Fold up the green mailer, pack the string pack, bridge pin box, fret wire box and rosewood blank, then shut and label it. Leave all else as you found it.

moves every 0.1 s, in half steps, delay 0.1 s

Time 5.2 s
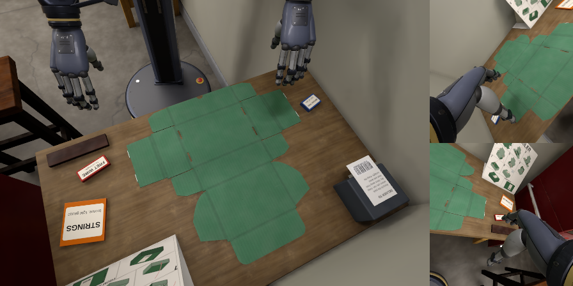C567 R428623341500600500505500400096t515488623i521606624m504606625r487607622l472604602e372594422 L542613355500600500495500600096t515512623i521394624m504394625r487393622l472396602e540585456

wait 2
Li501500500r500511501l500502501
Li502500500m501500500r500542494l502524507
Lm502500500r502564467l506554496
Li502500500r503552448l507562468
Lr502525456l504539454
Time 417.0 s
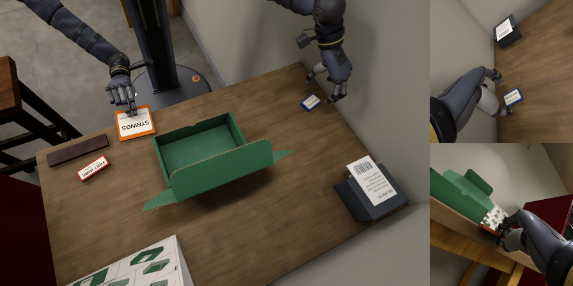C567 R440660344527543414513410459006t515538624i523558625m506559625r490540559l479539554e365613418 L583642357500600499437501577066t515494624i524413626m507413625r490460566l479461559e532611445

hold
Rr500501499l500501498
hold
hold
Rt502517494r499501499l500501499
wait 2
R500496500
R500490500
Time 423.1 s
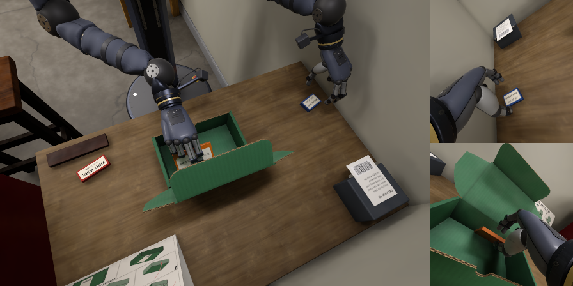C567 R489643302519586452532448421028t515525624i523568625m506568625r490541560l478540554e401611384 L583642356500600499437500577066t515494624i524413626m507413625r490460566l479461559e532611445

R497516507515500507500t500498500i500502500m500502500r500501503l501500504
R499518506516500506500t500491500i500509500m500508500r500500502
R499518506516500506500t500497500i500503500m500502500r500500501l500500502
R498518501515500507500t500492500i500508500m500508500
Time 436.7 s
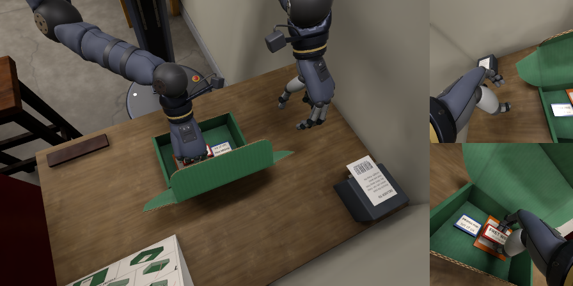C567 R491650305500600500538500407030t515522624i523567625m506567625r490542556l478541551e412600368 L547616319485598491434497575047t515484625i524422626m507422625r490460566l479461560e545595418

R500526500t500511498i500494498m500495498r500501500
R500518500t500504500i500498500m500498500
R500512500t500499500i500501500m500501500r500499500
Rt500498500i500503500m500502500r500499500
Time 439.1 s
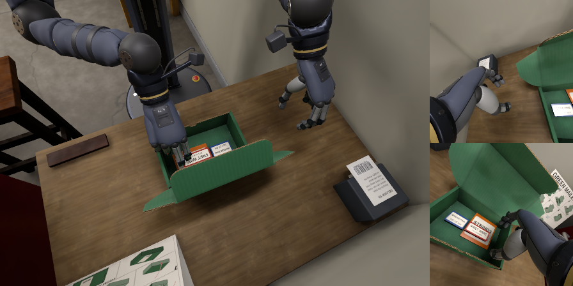C567 R477632306500600499539499408067t515506624i524587625m506588625r490541566l479540559e400601366 L548616319485598491434497575047t515484625i524422626m507422625r490460566l479461560e545595418

R358496508502498499500e367498522
R359498510502496499500
R365498508
R378504506501498502500
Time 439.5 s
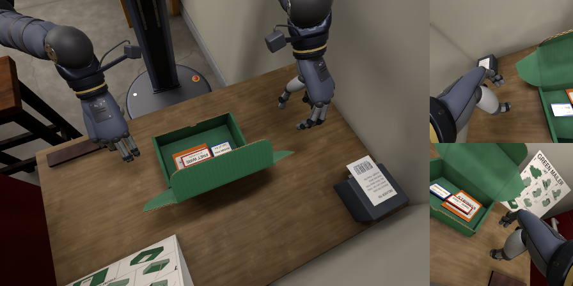C567 R446631308501600500541499409067t515506624i524587625m506588625r490541566l479540559e372601371 L547616319485598491434497575047t515484625i524422626m507422625r490460566l479461560e545595418

R388512507501498502500
R392524506
R392534506500498500500
R394542508500498500500
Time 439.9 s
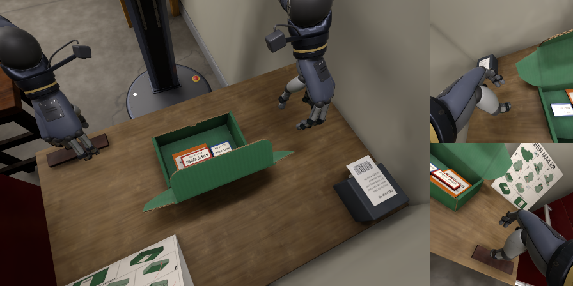C567 R422635309500600500542500409067t515506624i524587625m506588625r490541566l479540559e350594380 L547616319485598491434497575047t515484625i524422626m507422625r490460566l479461560e545595418

R402544507500498500500
R439528503
R478510500
R500500500501500502500
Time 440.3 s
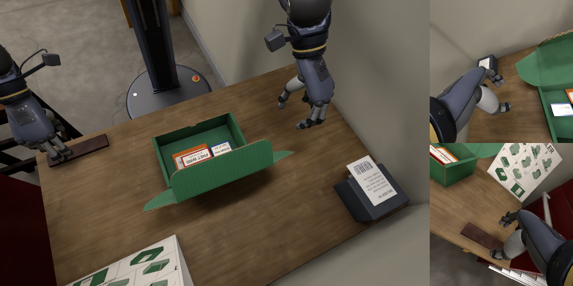C567 R405642311500600500543499410067t515506624i524587625m506588625r490541566l479540559e337586388 L547615319485598491434497575047t515484625i524422626m507422625r490460566l479461560e545595418

R503500501
hold
R500504500
R500524500
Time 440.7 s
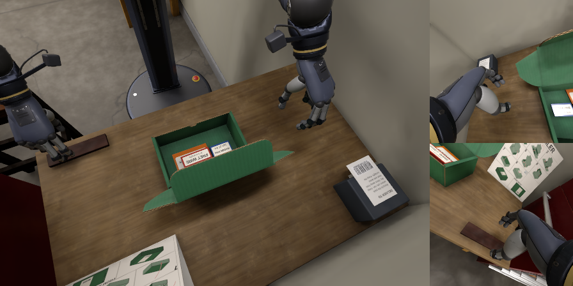C567 R405642311500600500543500410067t515506624i524587625m506588625r490541566l479540559e337586388 L547616319485598491434497575047t515484625i524422626m507422625r490460566l479461560e545595418

R501546502500498500500
R501552502
R501546502
R500538500
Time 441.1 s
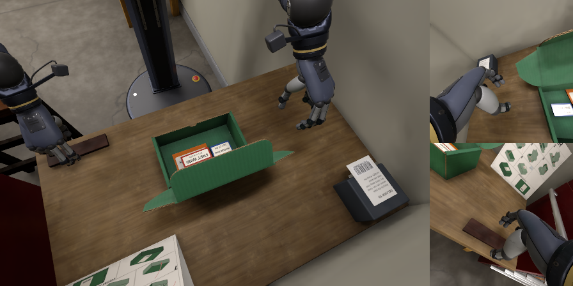C567 R405651311500600500544501410067t515506624i524587625m506588625r490541566l479540559e339589389 L547616319485598491434497575047t515484625i524422626m507422625r490460566l479461560e545595418

R501532502
R500524500
R500518500
R500508500
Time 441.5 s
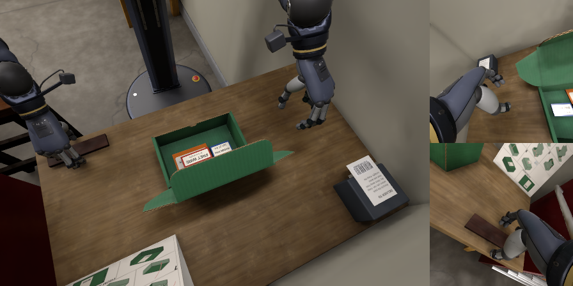C567 R405658311500600500544500410067t515506624i524587625m506588625r490541566l479540559e341592390 L547616319485598491434497575047t515484625i524422626m507422625r490460566l479461560e545595418

hold
hold
Rt500504500i500496500m500496500
Rt500512500i500488500m500488500
Rt500512500i500488500
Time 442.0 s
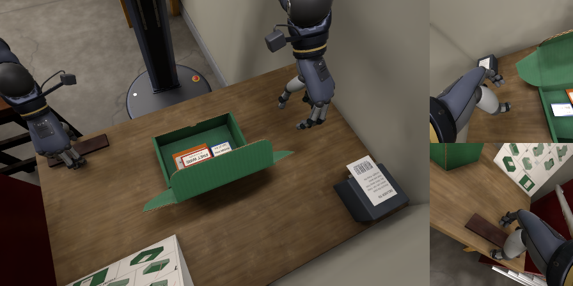C567 R405658311500600500544500410066t515506624i524587625m506588625r490541566l479540559e341592390 L547616319485598491434497575047t515484625i524422626m507422625r490460566l479461560e545595418

Rt500511500i500488500m500488500
Rt500510500i500495500m500490500
Rt500502500i500495500m500495500
R500502500t500499500i500496500m500496500
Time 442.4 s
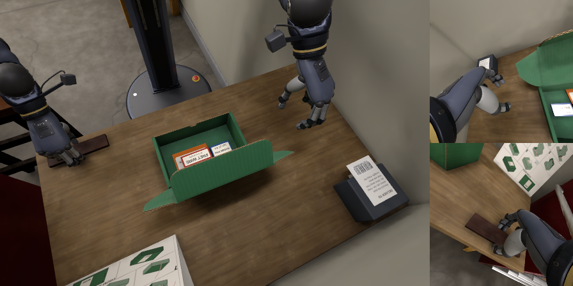C567 R405658311500600500544500410040t515519625i524573625m506573625r490541566l479540559e341592390 L547616319485598491434497575047t515484625i524422626m507422625r490460566l479461560e545595418

Rt500503499m500499499r500500499
Rt500510498i499495499m500497499r500500497l500500498
Rt501515497i499494498m500496498
Rr500500497l501500497
